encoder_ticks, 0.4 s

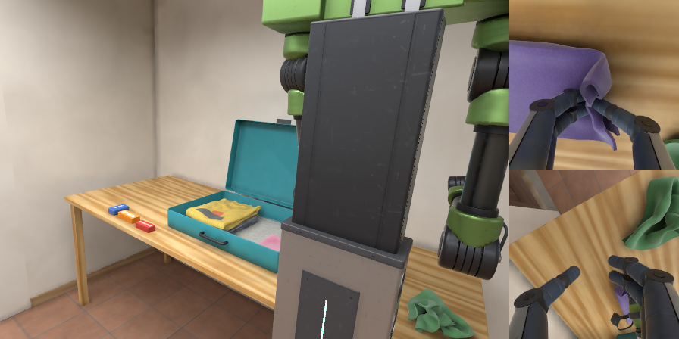R joints -3 -11 119 -16 -66 -156, 470 -229 202, 9 0 -100, -94 34 -8, 38, tips 0 -28 146, 12 27 146, -12 27 146. L joints -28 5 73 36 -65 104, 434 -23 18, 1 7 -100, -5 -100 -7, 0, tips 0 7 140, 12 -10 144, -12 -10 143. Torso joints 760. Base. Camera -706 -159 636, 80 55 -23, 57 -82 6
2015,1925,3405,1870,1292,273,38,0,-28,146,12,27,146,-12,27,146,1730,2110,2877,2455,1304,3226,0,0,7,140,12,-10,144,-12,-10,143,760,0,0,2048

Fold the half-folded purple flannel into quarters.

2014,1926,3406,1869,1292,274,38,0,-27,146,12,27,146,-12,27,146,1737,2098,2910,2449,1281,3236,0,0,-13,129,12,7,136,-12,8,135,760,0,0,2048
